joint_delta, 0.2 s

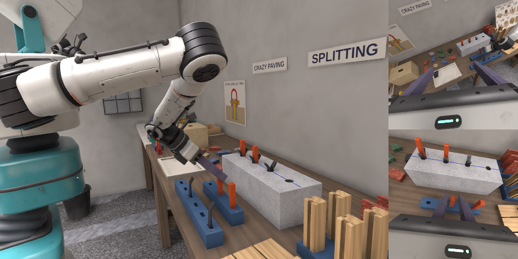R joints 104 30 -127 122 -139 78 124, 516 -178 110, 68 -20 -71, -28 -96 0, 32. L joints 29 78 33 138 -70 89 22, 348 256 433, 69 -42 -59, -55 -83 -5, 128. Torso joints 372. Base. Camera 71 -738 399, 53 83 -19, 83 -55 -7

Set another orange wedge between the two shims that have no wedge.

R484497496490486496505500 B500500500
